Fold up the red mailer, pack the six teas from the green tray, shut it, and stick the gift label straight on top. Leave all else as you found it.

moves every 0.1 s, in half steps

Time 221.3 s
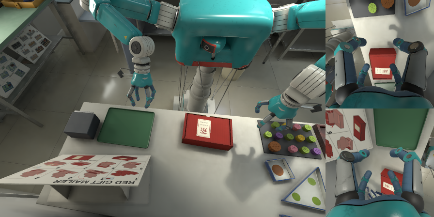C559 R473633340490586451582535545060t500463623i536500623m500536623r463500623e431567418 L594634316500600500554500416076t500545623i544500623m500455623r456500623e647560361

done
